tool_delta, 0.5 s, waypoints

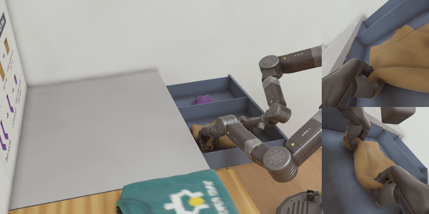R 341 1038 1465, -8 99 7, -71 -11 70, 3, tips 18 44 123, 21 63 127, 5 61 126, -12 54 122, -28 54 109. L 167 1039 1441, -6 99 10, 49 12 -86, 0, tips 26 -45 122, 22 -61 127, 5 -54 125, -13 -50 122, -28 -53 109. Base. Camera 1746, -3 50 87, 100 5 0

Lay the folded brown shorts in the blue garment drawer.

R501495499502500499516t495482502i500501498m499504499r500510500l500512500 L500504498499500500518t485517502i500499498m499490500r500487500l500488500 B500500500
